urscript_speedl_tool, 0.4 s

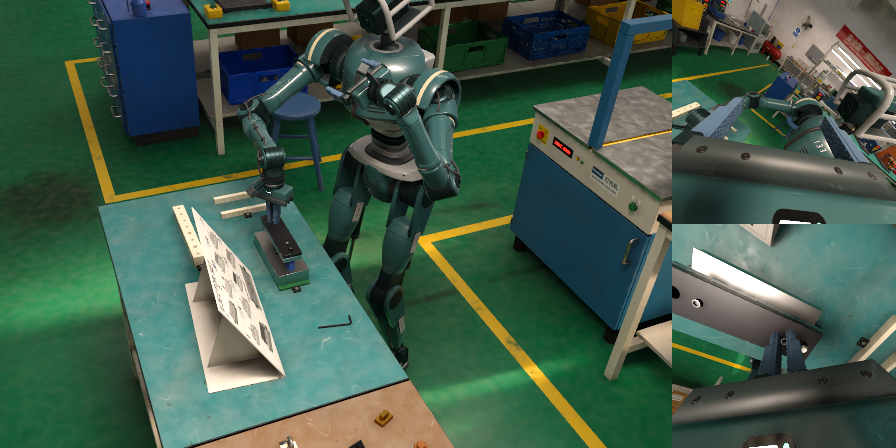R -142 1241 1730, -1 100 -2, -88 0 48, 9. L 58 759 1685, -56 11 82, 72 -41 55, 110. Base. Camera 1367, 2 59 81, 100 -4 0

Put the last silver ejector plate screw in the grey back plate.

speedl(in_tool([0.002, -0.001, -0.001, 0.00, 0.00, 2.01]), a=5) # right
rq_move(255) # right
speedl(in_tool([0.000, 0.000, 0.000, 0.00, 0.00, 0.00]), a=5) # left
rq_move(0) # left
set_base([0.000, 0.000, 0.000])
